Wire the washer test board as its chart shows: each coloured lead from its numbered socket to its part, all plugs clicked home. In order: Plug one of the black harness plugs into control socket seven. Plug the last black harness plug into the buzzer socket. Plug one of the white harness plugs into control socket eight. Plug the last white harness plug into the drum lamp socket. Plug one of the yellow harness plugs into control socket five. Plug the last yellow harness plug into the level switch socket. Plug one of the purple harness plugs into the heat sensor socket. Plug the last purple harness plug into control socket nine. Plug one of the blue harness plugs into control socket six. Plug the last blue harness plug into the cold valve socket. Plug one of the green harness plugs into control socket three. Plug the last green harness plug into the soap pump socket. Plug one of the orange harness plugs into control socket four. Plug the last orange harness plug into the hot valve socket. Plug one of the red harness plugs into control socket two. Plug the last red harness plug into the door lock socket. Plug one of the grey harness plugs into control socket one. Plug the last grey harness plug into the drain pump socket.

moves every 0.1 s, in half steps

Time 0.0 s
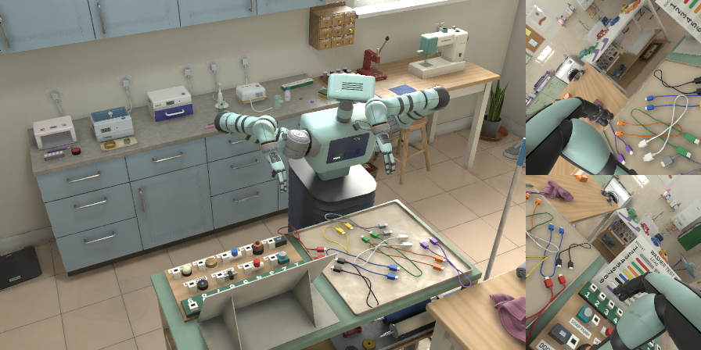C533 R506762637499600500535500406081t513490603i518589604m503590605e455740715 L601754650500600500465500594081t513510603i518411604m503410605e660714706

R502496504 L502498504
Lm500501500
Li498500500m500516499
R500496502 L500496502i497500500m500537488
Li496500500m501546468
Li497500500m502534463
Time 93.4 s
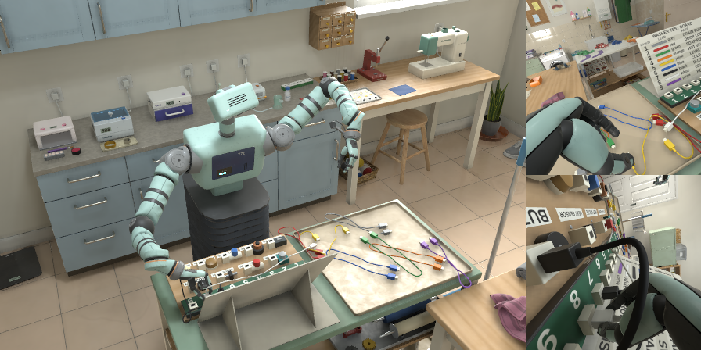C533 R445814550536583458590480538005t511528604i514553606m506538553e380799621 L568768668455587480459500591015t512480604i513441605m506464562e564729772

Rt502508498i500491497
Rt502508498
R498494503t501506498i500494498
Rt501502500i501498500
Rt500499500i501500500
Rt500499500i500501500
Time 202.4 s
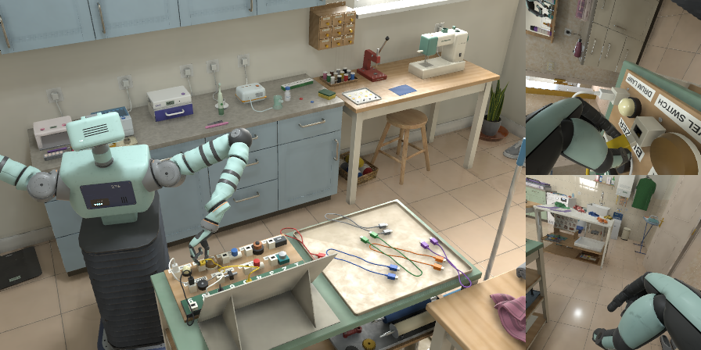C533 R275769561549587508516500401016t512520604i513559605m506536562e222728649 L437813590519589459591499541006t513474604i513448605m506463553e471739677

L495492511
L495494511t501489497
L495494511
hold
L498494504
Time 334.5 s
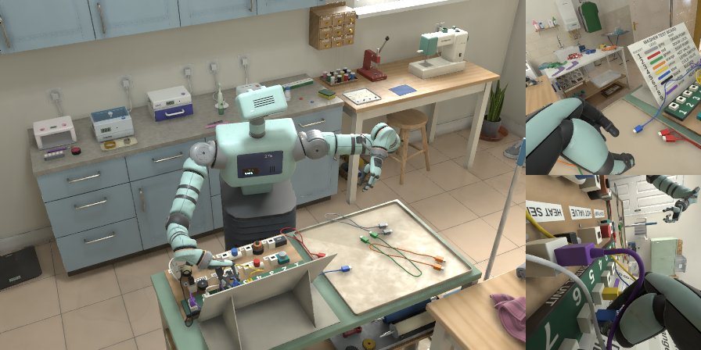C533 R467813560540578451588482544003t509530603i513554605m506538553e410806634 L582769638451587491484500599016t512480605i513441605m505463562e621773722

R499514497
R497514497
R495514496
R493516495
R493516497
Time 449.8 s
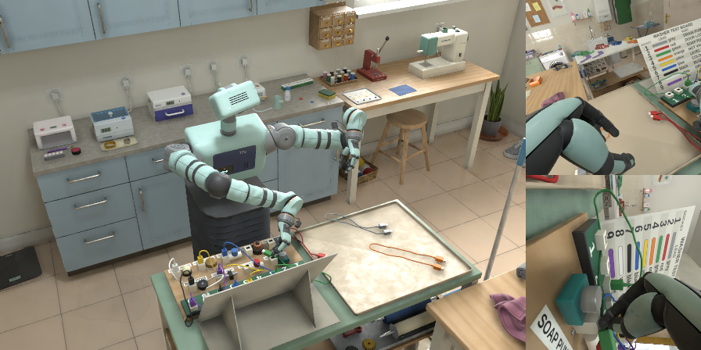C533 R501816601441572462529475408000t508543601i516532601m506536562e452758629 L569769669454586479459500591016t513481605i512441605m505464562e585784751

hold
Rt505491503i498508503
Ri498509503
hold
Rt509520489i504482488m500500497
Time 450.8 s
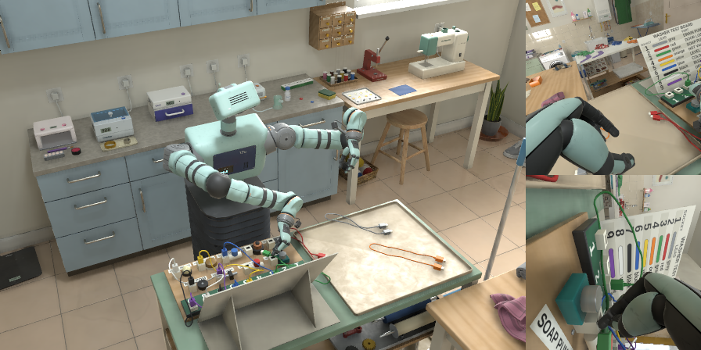C533 R501816601441572462529475408000t508543601i516530600m506537559e452758629 L569769669454586479459500591016t513481605i512441605m505464562e585784751

Rt506503499i501497498m500500497
Rt506502500
Ri500498500m500500498
Rm500500498
Rm500500498
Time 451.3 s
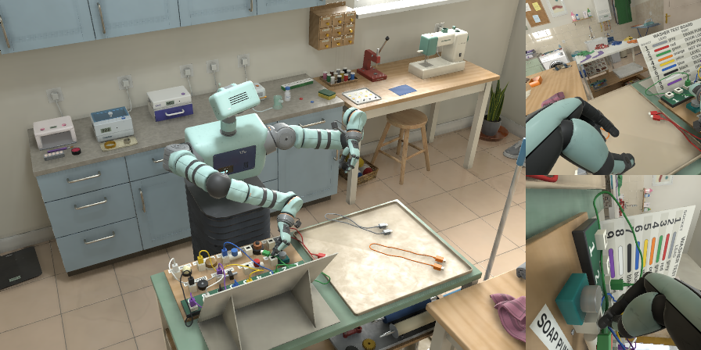C533 R501816601441572462529475408000t508542601i516531601m506538555e452758629 L569769669454586479459500591016t513481605i512441605m505464562e585784751

Rt506502500m500500498
Rm500500498
Ri500498499
hold
Rm500500499
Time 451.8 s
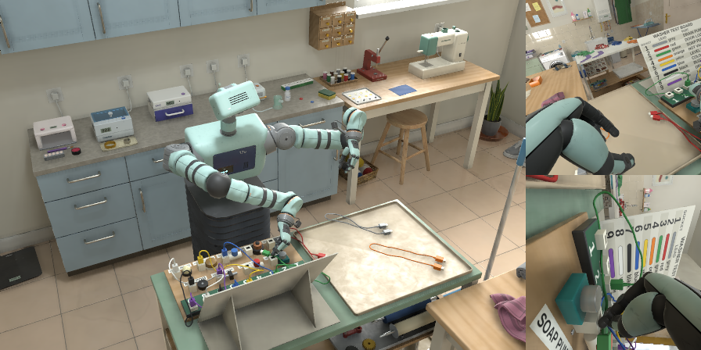C533 R501816601441572462529475408000t508542601i516531601m506538553e452758629 L569769669454586479459500591016t513481605i512441605m505464562e585784751

hold
hold
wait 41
R499490502
R499482502t506504499i501496498
R499476502
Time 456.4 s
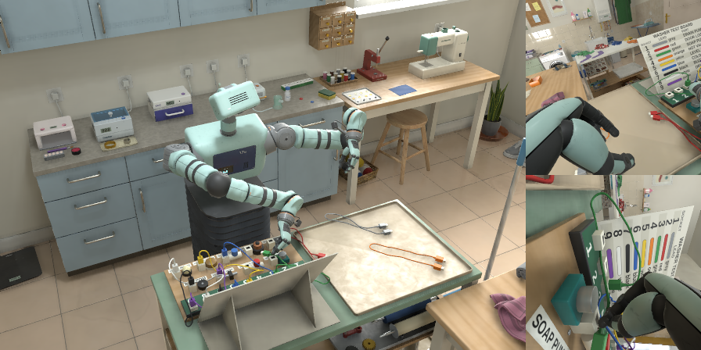C533 R501815601441572462529475408000t508542601i516531601m506538553e452757629 L569769669454586479459500591016t513481605i512441605m505464562e585784751

R502468504
R508460506t506498501i500504501m500500502
R513454510t505486503i497518505m500499504
R519446512t505479503i496529505m500498507
R521446512t505478503i496526505m500499507
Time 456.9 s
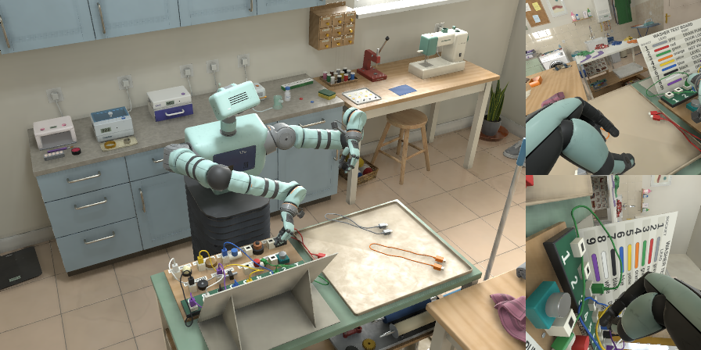C533 R505803603441572462529475408000t507536602i515539602m506536557e454750632 L569769669454586479459500591016t513481605i512441605m505464562e585784751

R512466507t505483503i498521503m500500505
hold
R496496502i500503500
Rm500500501
R496496502500498500500t501505500i500498500
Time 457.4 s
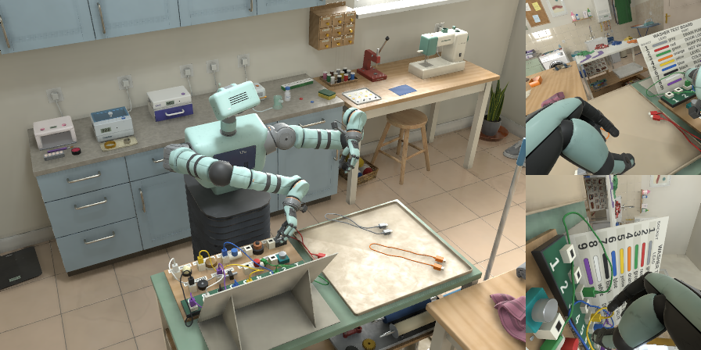C533 R507799603441572462529475408016t512519605i513559605m506536562e455748633 L569769669454586479459500591016t513481605i512441605m505464562e585784751

R494486501501490496500i500495500
R493476499502480494500
R490470497506470492500t500503499i500498499e451500462
R487464497509464492500t500507498i500495498m500500499e434506454
R485462496510460490500t500502500i500498500m499500500
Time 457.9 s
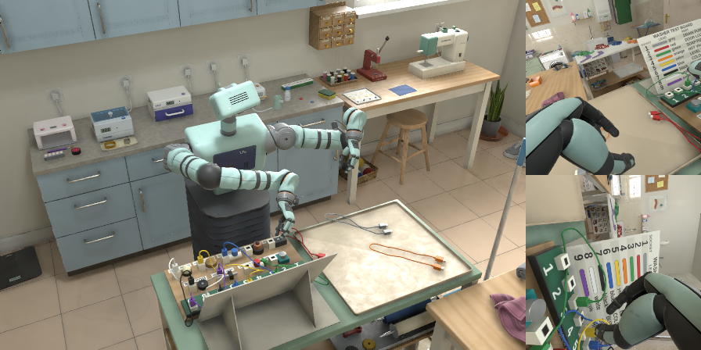C533 R506795603452576455544476413007t513525604i513555605m506536562e443747625 L569769669454586479459500591016t513481605i512441605m505464562e585784751

R486464495510456490500t500505499i500495499m500500499
R486470495512454491500t500507498i501492498m500500497
R485478493513454493500t500497501i500502501m500500501
R485484491515454494500
R485488491514454495500m500500502
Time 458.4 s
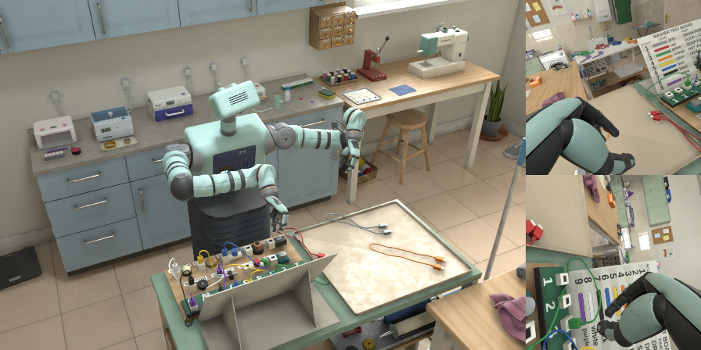C533 R504787600482585450577481440003t513528604i513552605m505536562e421751615 L569769669454586479459500591016t513481605i512441605m505464562e585785751

R486490492515454497500
R486492492517454498500
R486494489516454499500
R486498489514454501500
R487500490516452502500
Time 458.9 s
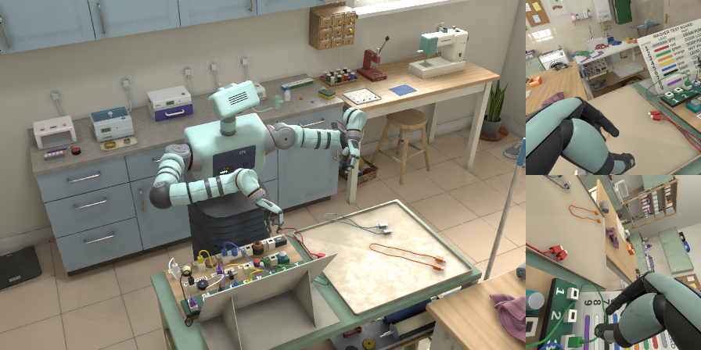C533 R501786598503591458596486476007t513526605i513554605m505536562e404757613 L569769669454586479459500591016t513481605i512441605m505464562e585785751

R489500489516452502500
R489502489516454505500
R487506487515454507500
R489510489512452507500
R490514490511452509500
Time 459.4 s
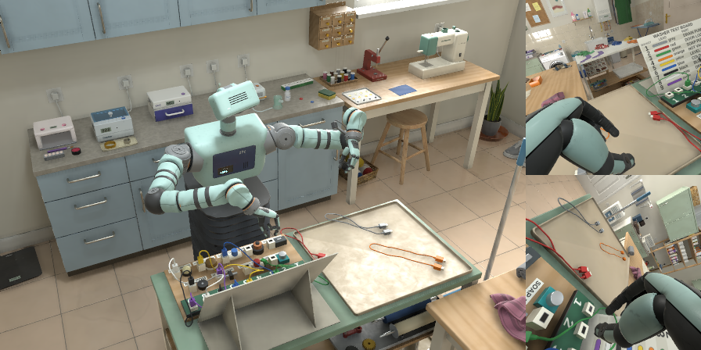C533 R499788595512596475598492520007t513526605i513554605m505536562e401763612 L569769669454586479459500591016t513481605i512441605m505464562e585785751

R490524490511452511500
R490534490509452512500
R491552493507456511500
R491568495505462509500
R494564498502476507500
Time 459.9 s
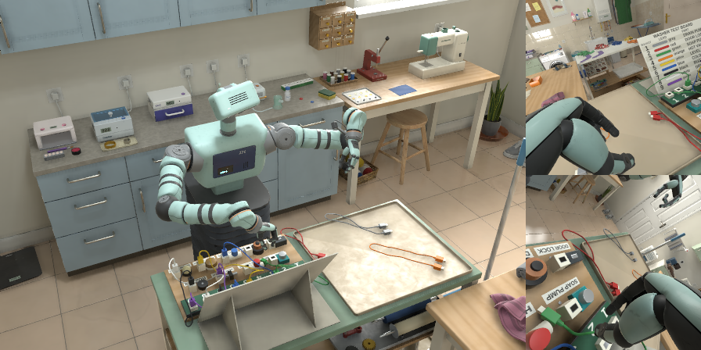C533 R497801593511599488581498558007t513526605i513554605m505536562e410771612 L569769669454586479459500591016t513481605i512441605m505464562e585785751

R496552499501490506500
R497528500
hold
R498498503498500499500
hold
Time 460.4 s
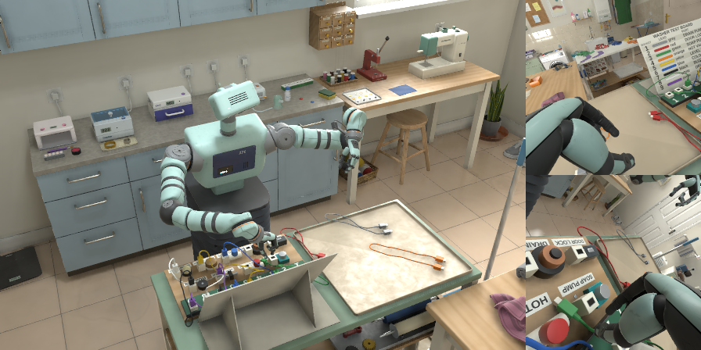C533 R497808593509599489578500562007t513526605i513554605m505536562e411775613 L569769669454586479459500591016t513481605i512441605m505464562e585785751

hold
R498514499i500499500
R498532499
R498536499
R498532499t500501500
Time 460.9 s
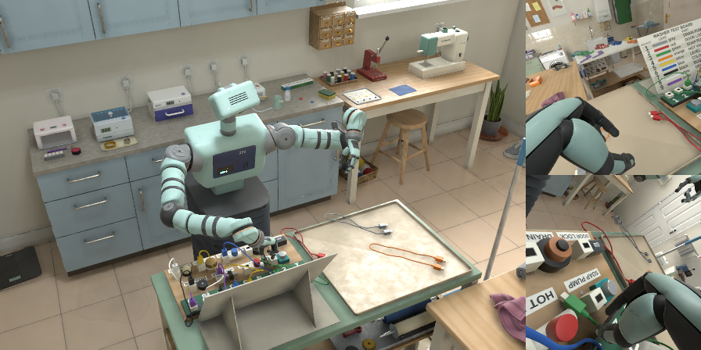C533 R497814592509599489578500562006t513525605i513553605m505536562e412778613 L569769669454586479459500591016t513481605i512441605m505464562e585785751

R498522499
R498514499
R498506499
hold
hold
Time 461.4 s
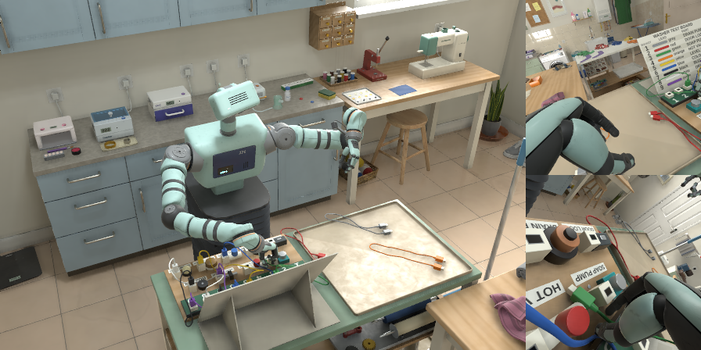C533 R497818591509599489578500562005t513526605i513553605m505536562e412781614 L569769669454586479459500591016t513481605i512441605m505464562e585785751

R498496503t500504500i500497500
Rt500506500i500495500
Ri500495500
Rt500506500i501495500
Rt500506500i501495500
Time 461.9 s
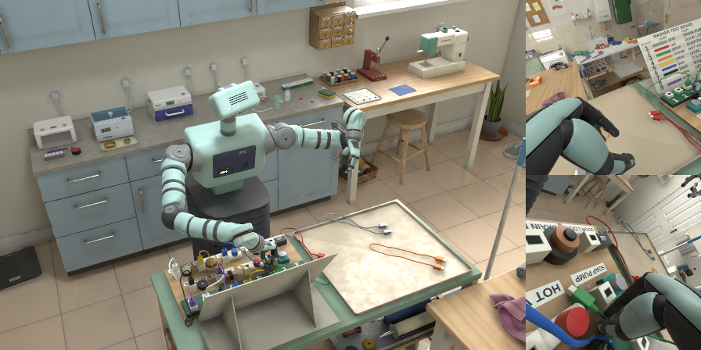C533 R497818592509599489578500562000t513532605i513548606m505536562e412781614 L569769669454586479459500591016t513481605i512441605m505464562e585785751

Rt500506500i501494500
Rt500508499i501493499
Ri501492498
Rt500510497i501491497
Rt501514496i502487496m500500498
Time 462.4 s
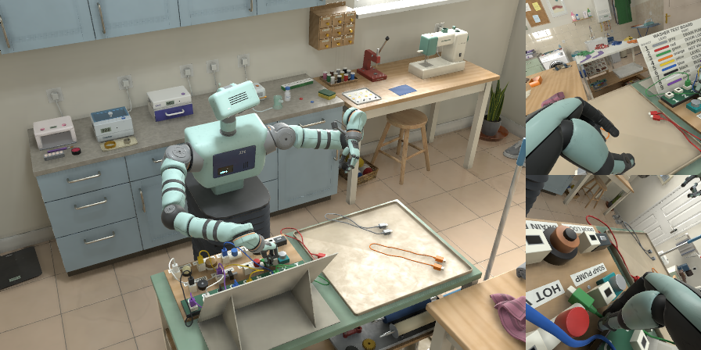C533 R497818592509599489578500562000t513534606i514547606m505536562e412781614 L569769669454586479459500591016t513481605i512441605m505464562e585785751

Rt501517494i503483493m500500497
Rt501517494
R497496500m500500497
R497482500i503483494m500500497
R498472503
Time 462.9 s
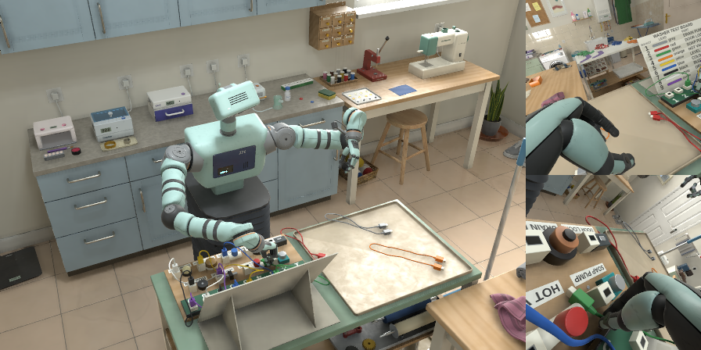C533 R497817591509599489578500562000t513535606i513547606m505537558e412780613 L569769669454586479459500591016t513481605i512441605m505464562e585785751

R498478503m500500497
hold
Rm500500498
Rm500500498
hold
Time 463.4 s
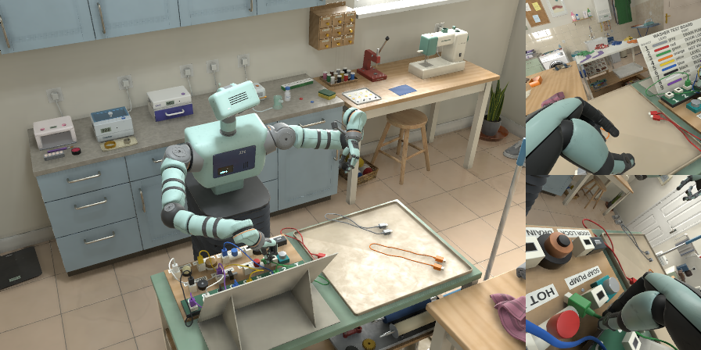C533 R497815592509599489578500562000t513534606i514545606m505537555e412779613 L569769669454586479459500591016t513481605i512441605m505464562e585785751

Rm500501498
hold
hold
R496478502
R496456502
R496438505
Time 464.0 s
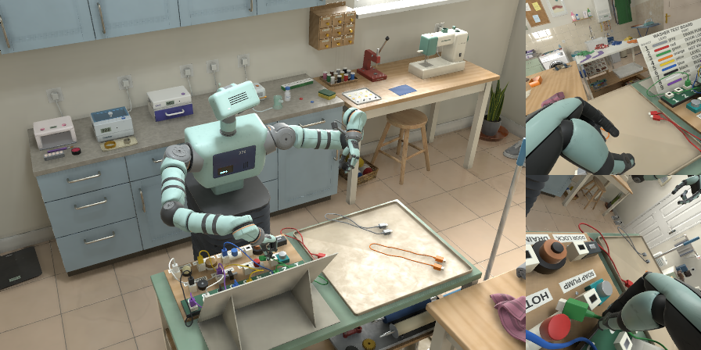C533 R497809592509599489578500562000t513534606i514545606m505538553e412776613 L569769669454586479459500591016t513481605i512441605m505464562e585785751

R500426510502502501500
R515428519505510504500e517450498
R529438528506520505500e523454500
R540454534508530506500
R546468536509534505500
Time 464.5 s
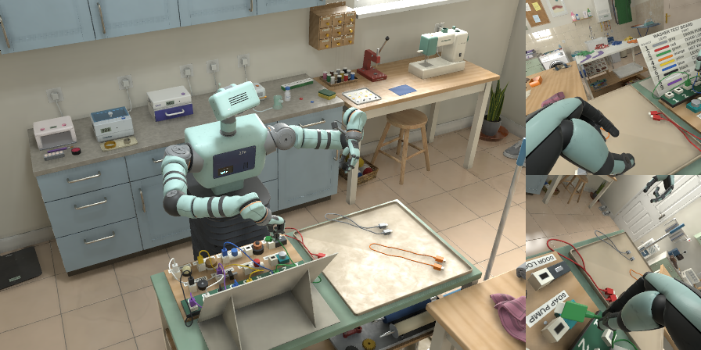C533 R504793598503600493588501547000t513534606i514545606m505538553e416765613 L569769669454586479459500591016t513481605i512441605m505464562e585785751

R545478533510534503500
R545484530510536503500
R546492528510536503500
R546496528512534501500
R548502527512534501500
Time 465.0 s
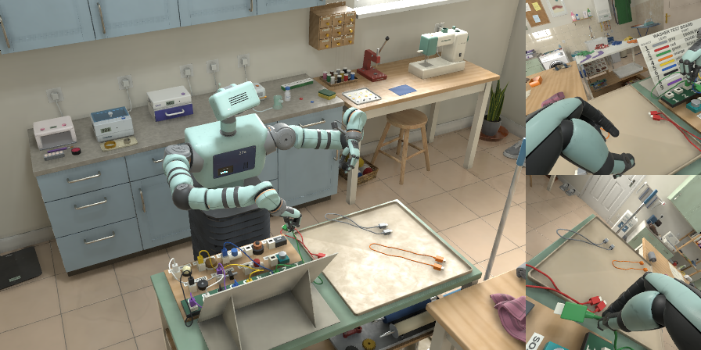C533 R518791607499600504599501515000t513534606i514545606m505538553e424760615 L569769669454586479459500591016t513481605i512441605m505464562e585785751

R546508526510536500500
R546514526511536499500
R546516526511536499500
R544520524510536497500
R544522524511534496500
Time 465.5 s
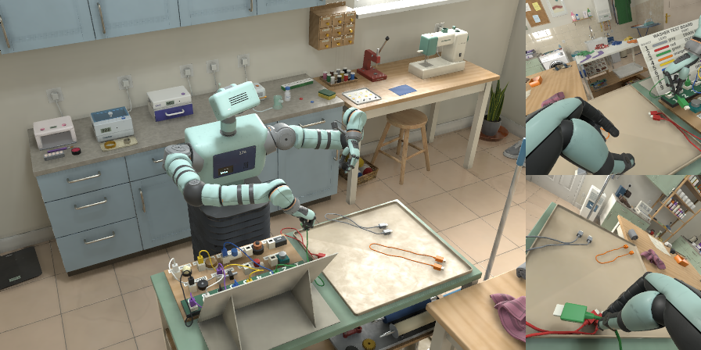C533 R532797614502599514598501481000t513534606i514545606m505538553e433758618 L569769669454586479459500591016t513481605i512441605m505464562e585784751

R543528523512534494500e536500515
R544532522512536494500
R544542522512534494500
R544554522513532493500
R539564518515532491500
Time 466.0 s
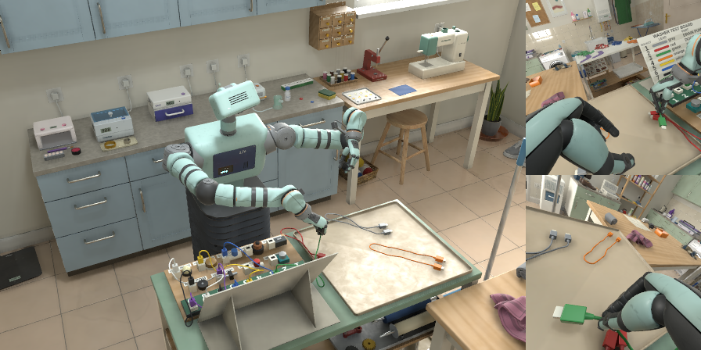C533 R544807619512596524589501454000t513534606i514545606m505538553e443761623 L569769669454586479459500591016t513481605i512441605m505464562e585784751

R527572514513530490500
R504568524513522490500
R483556532510516490500
R473536532508512493500
R471516528505510496500
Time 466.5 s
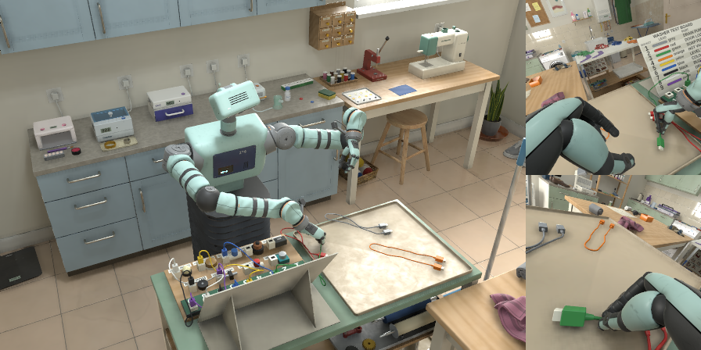C533 R545823626525592531578500437000t513534606i514545606m505538553e443768622 L569769669454586479459500591016t513481605i512441605m505464562e585784751

R481506518
R492500507
R498496503500500500500
Re504494501
R497496500
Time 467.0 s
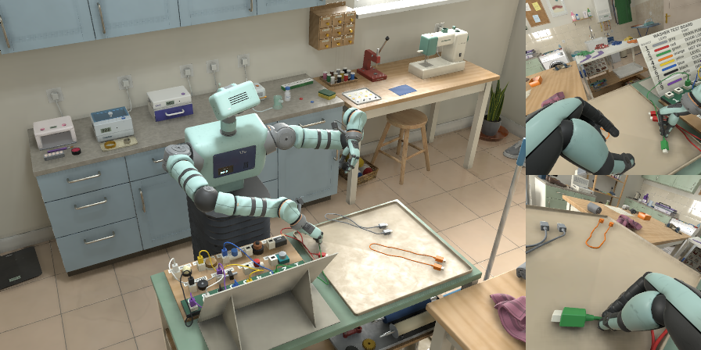C533 R544824628526591531576500435000t513534606i514545606m505538553e441767621 L569769669454586479459500591016t513481605i512441605m505464562e585784751

hold
hold
hold
hold
hold
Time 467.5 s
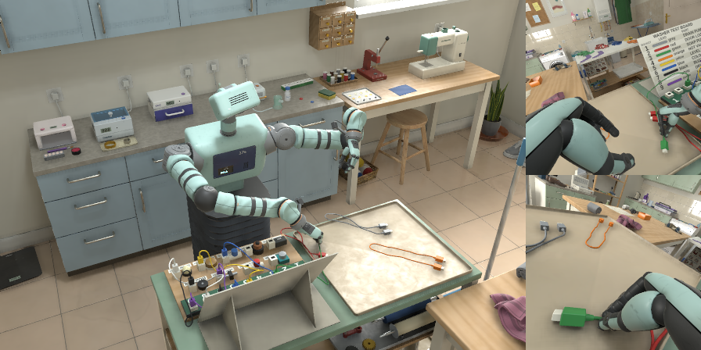C533 R543824628526591531576500435000t513534606i514545606m505538553e441767621 L569769669454586479459500591016t513481605i512441605m505464562e585784751

R502490501500506500500
R509484502498514499500
R515480504498520499500
R519482502500524500500
R524488501500528500500
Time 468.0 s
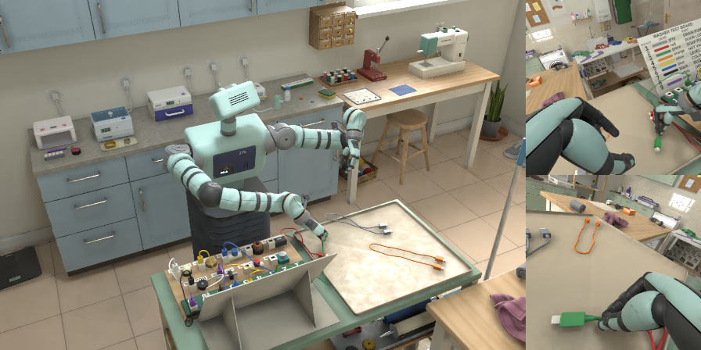C533 R548821628531591526564500423000t513534606i514545606m505538553e445765623 L569769669454586479459500591016t513481605i512441605m505464562e585784751

R529492502500528500500
R532496502498528499500
R532500502498528499500
R523506510500524497500
R514512518501516496500
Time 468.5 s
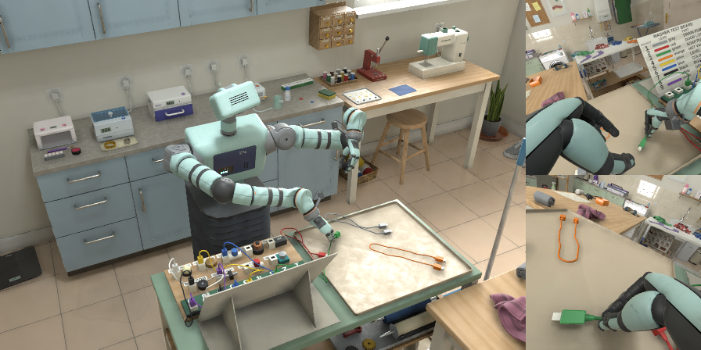C533 R556822629537591518544500410000t512534606i514545606m505538553e456766631 L569769669454586479459500591016t513481605i512441605m505464562e585784751

R502514520501510496500
R495510516501504496500
R494504511
hold
hold
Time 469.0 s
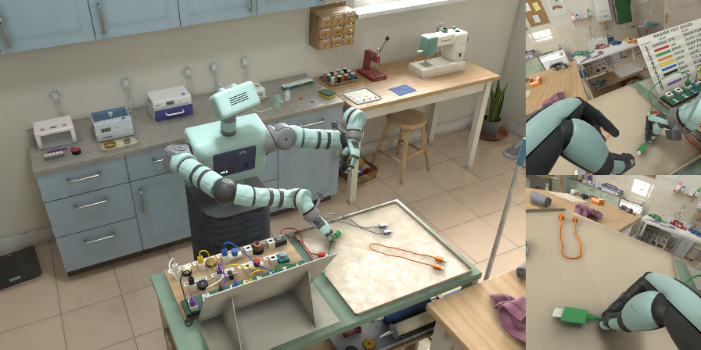C533 R556825632540590518541500409000t512534606i514545606m505538553e457768632 L569769669454586479459500591016t513481605i512441605m505464562e585784751

hold
Rt501514495i502487495m500500501
Rt501503498i500497498m500499504
Rt500490499i498510499m500499507
Rt500485499i498513499m500501506
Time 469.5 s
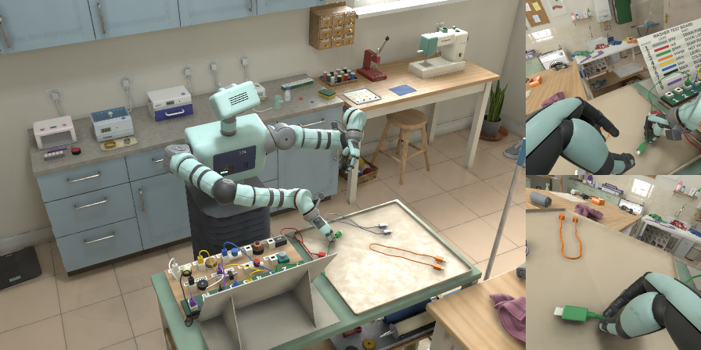C533 R557825632540590518541500409000t512530605i513549605m505536558e457768632 L569769669454586479459500591016t513481605i512441605m505464562e585784751

Rt501484499i499514499m500500502
Rt500491499i499508500m500500502
Rt500497500i500502500m500500502
hold
Rm500500502
hold
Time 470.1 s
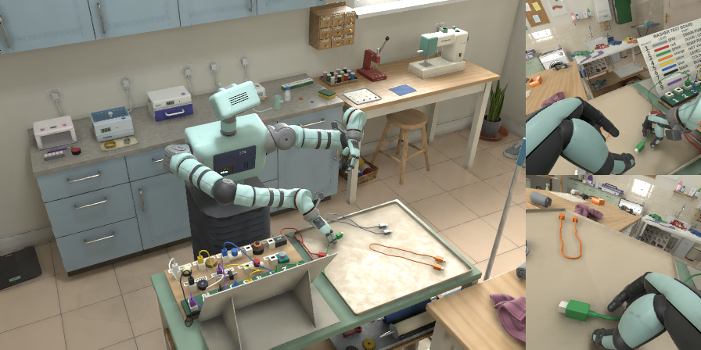C533 R557825632540590518541500409016t513519605i513559605m506537562e457768632 L569769669454586479459500591016t513481605i512441605m505464562e585784751

R493486499
R484464495
R476440492502498497500e475462480
R470420489503494492500e462452473
R473414489507488485500
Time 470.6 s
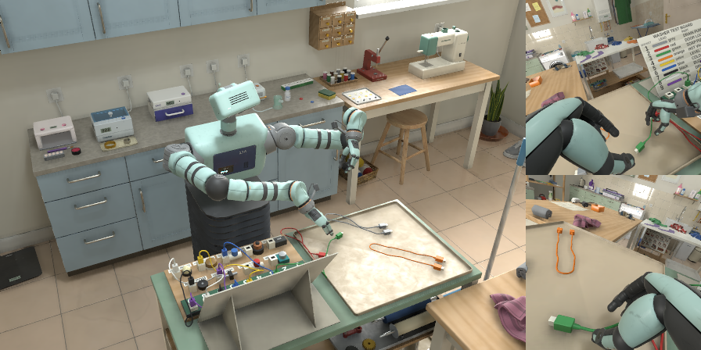C533 R552811630543588521544499410016t513519605i513559605m506537562e451760628 L569769669454586479459500591016t513481605i512441605m505464562e585784751

R481424492514480475500
R488446493519476469500
R492474494523474467500
R492502494525472468500
R492526494525472468500
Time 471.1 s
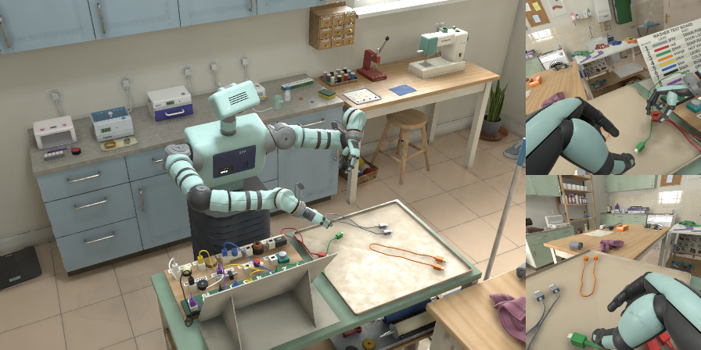C533 R550802629556570544562501421016t513519605i513559605m506537562e437765619 L569769669454586479459500591016t513481605i512441605m505464562e585784751

R496550499523476470500
R504572505519484479500e504562505
R510574513510492487500e519550515
R514558518505496494500e522542517
R509534517e517526514
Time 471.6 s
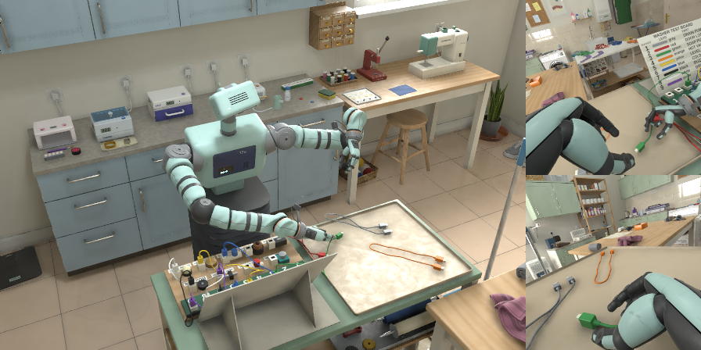C533 R553819631558553562572500431016t513519605i513559605m506537562e437780620 L569769669454586479459500591016t513481605i512441605m505464562e585784751

R501514511
hold
hold
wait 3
R496496505
hold
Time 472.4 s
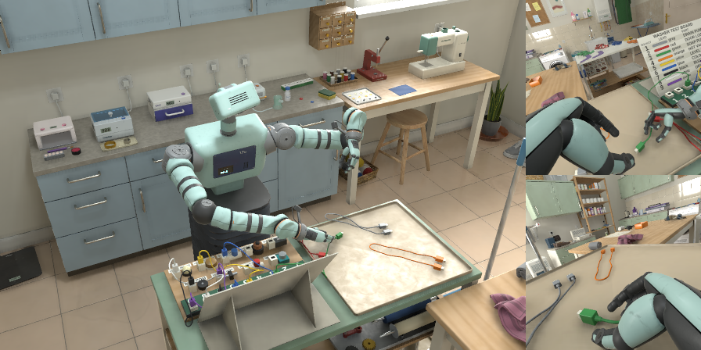C533 R553820632559553561572500431016t513519605i513559605m506537562e438781621 L569769669454586479459500591016t513481605i512441605m505464562e585784751

hold
R524502521500510500500e520538520
R548506532500520500500e536572541
R542510528498518499500e535558540
R524514521e525532527
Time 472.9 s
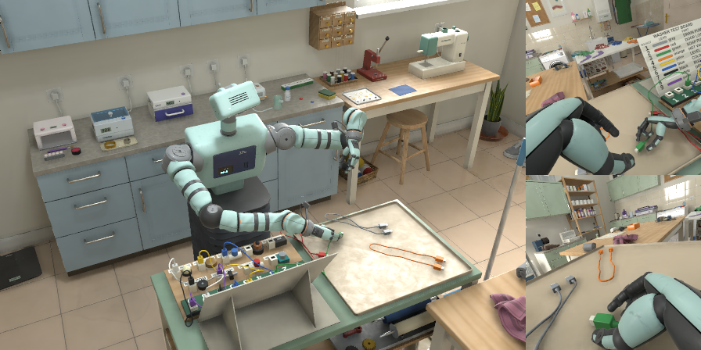C533 R562823637564553555565500424016t513519605i513559605m506537562e444791627 L569769669454586479459500591016t513481605i512441605m505464562e585784751

R505510516e511518516
R493500512e498514506
R489494511
R489492511
R490490513
